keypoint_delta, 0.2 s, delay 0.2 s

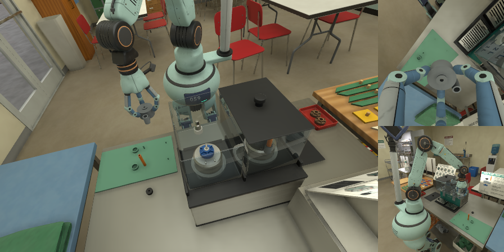R -222 401 516, -1 100 0, 41 0 -91, 51, tips 0 -33 146, 30 18 146, -29 17 146. Base. Camera 1418, -10 70 70, 99 15 0

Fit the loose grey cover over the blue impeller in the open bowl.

R543412463507499488495499516t500516495i479489492m519489492 B500500500
